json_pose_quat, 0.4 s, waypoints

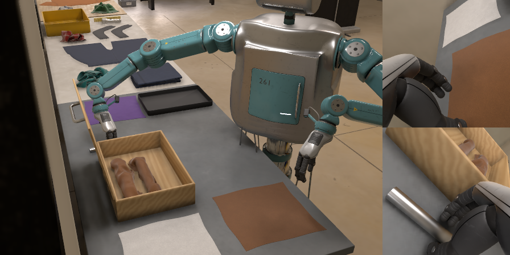R 385 -584 864, 0 0 -100, 59 81 0, 38, tips 15 22 124, 21 74 125, 4 75 125. L 400 197 992, 0 0 -100, -98 21 0, 48, tips 15 -16 125, 21 -78 125, 4 -79 126. Base. Camera 1498 376 1736, -77 -41 -48, -47 88 0
{"right": {"position": [0.385, -0.584, 0.864], "rotation": [0.001, 0.311, 0.950, -0.001], "gripper": 0.038, "thumb": [0.015, 0.022, 0.124], "index": [0.021, 0.074, 0.125], "middle": [0.004, 0.075, 0.125]}, "left": {"position": [0.400, 0.197, 0.992], "rotation": [0.001, 0.630, -0.777, 0.000], "gripper": 0.048, "thumb": [0.015, -0.016, 0.125], "index": [0.021, -0.078, 0.125], "middle": [0.004, -0.079, 0.126]}, "base": [0.000, 0.000, 0.000]}

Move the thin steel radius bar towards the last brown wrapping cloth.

{"right": {"position": [0.385, -0.583, 0.863], "rotation": [0.001, 0.306, 0.952, -0.002], "gripper": 0.037, "thumb": [0.015, 0.019, 0.125], "index": [0.021, 0.072, 0.126], "middle": [0.004, 0.072, 0.126]}}
